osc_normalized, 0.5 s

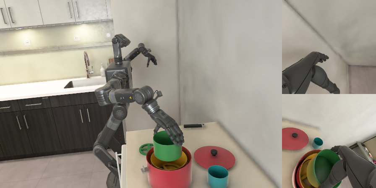R 298 -797 216, 0 0 -100, 83 -56 0, 96, tips 15 -20 119, 22 114 120, 4 114 122, -13 112 119, -28 104 102. L 244 547 272, 1 0 -100, -76 -65 0, 96, tips 15 12 123, 21 -106 124, 4 -106 125, -13 -107 122, -28 -104 102. Base. Camera 250 -1626 721, -6 94 -33, 100 4 -9

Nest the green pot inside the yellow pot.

[0.003, 0.004, -0.394, 0.002, -0.002, 0.014, -1.00, 0.002, -0.006, 0.000, -0.002, -0.007, 0.002, 0.000, 0.000, 0.000, 0.004, -0.008, 0.000, 0.000, 0.000, 0.000, 0.000, 0.000, 0.000, 0.000, 0.000, 0.000, -1.00, 0.000, 0.000, 0.000, 0.000, 0.000, 0.000, 0.000, 0.000, 0.000, 0.000, 0.000, 0.000, 0.000, 0.000, 0.000, 0.000, 0.000, 0.000]
